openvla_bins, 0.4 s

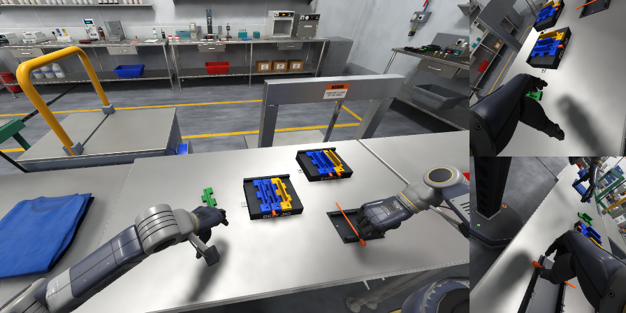R 412 240 562, 0 76 65, -99 8 -11, 16, tips 15 25 125, 15 69 126, 6 44 74, -10 41 66, -21 39 60. L -64 236 536, 0 77 64, -56 53 -63, 96, tips 15 12 123, 21 -106 124, 4 -106 125, -13 -107 122, -28 -104 102. Base. Camera 620, 0 -77 -64

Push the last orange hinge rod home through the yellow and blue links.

129 131 131 127 128 128 41 128 128 128 128 128 128 128 128 128 128 128 128 128 128 128 128 128 128 128 128 128 255 128 128 128 128 128 128 128 128 128 128 128 128 128 128 128 128 128 128
